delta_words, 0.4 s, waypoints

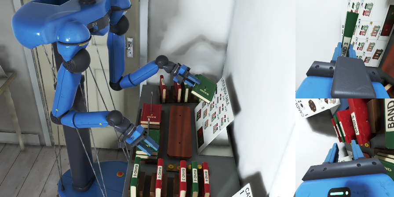R 39 990 1032, 77 58 -27, -55 81 20, 42. L 282 884 1436, 85 42 -30, -39 91 16, 22. Base. Camera 1209, 1 57 82, 100 -2 0

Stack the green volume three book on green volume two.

R left 2 near 1 tipaway 0 L left 3 up 2 near 1 tipaway 0 close 22 B463445530
